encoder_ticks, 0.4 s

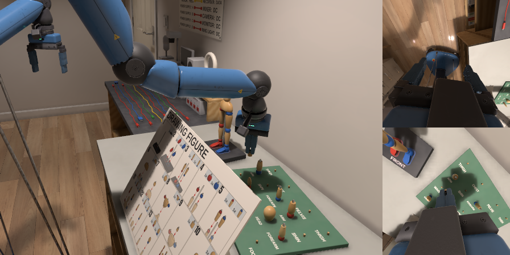R joints 75 20 65 13 -77 -59, 257 -691 898, 24 -8 -97, -30 -95 1, 5. L joints -25 23 92 0 -115 25, 512 13 1061, 0 0 -100, 0 -100 0, 94. Torso joints 840. Base. Camera -553 -503 1325, 91 0 -41, 1 -100 3
2901,2277,2790,2191,1170,1375,5,1763,2305,3100,2048,739,2334,94,840,0,0,2048

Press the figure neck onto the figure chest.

2901,2276,2801,2191,1159,1377,0,1762,2305,3100,2048,739,2334,94,840,0,0,2048
